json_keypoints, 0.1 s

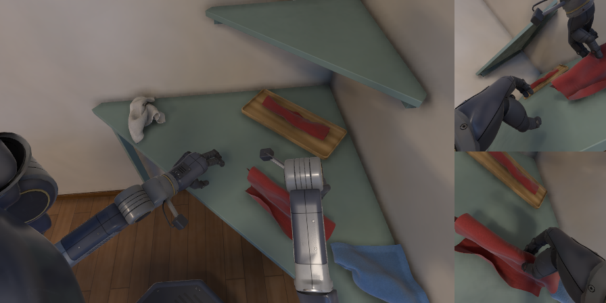R 524 -101 80, -21 0 -98, 98 0 -21, 14, tips 14 25 125, 24 54 126, 6 55 125, -10 42 56, -22 42 51. L 422 119 113, 58 -3 -82, -82 3 -58, 54, tips 15 -12 124, 23 -82 125, 6 -81 125, -10 -40 66, -22 -39 59. Base. Camera 163 -210 776, 41 42 -81, 67 -74 -5
{"right": {"points": [550.0, -101.2, 197.4, 507.6, -101.1, 83.8, 541.1, -101.2, 76.5], "thumb": [13.7, 24.9, 125.1], "index": [24.0, 53.5, 126.1], "middle": [6.3, 54.9, 125.3], "ring": [-10.5, 42.2, 56.2], "little": [-21.9, 41.5, 50.8]}, "left": {"points": [352.6, 122.6, 210.9, 391.4, 120.8, 91.4, 452.1, 118.2, 134.3], "thumb": [14.5, -12.2, 124.4], "index": [23.4, -81.6, 125.3], "middle": [6.4, -81.5, 124.9], "ring": [-9.9, -40.2, 66.1], "little": [-21.5, -38.7, 59.3]}, "base": [0.0, 0.0, 0.000]}

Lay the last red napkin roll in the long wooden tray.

{"right": {"points": [561.3, -99.9, 202.5, 518.1, -100.1, 90.1, 537.2, -100.0, 84.5], "thumb": [17.1, 51.7, 117.5], "index": [20.8, 41.0, 121.1], "middle": [5.4, 44.3, 120.2], "ring": [-10.2, 42.1, 56.4], "little": [-21.5, 41.5, 50.8]}, "left": {"points": [352.5, 122.6, 210.9, 391.1, 120.8, 91.3, 452.0, 118.2, 134.3], "thumb": [14.7, -11.9, 124.4], "index": [23.3, -81.8, 125.3], "middle": [6.3, -81.5, 124.9], "ring": [-10.0, -40.3, 65.5], "little": [-21.0, -38.9, 59.1]}}
